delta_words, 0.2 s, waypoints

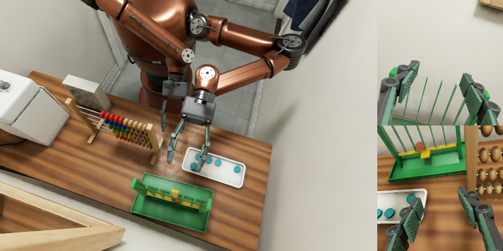R -32 731 340, -5 57 -82, -100 0 7, 60. L 15 537 150, -25 12 -96, -97 0 25, 70. Camera 867, 4 90 43, 100 -4 0

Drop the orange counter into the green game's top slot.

done
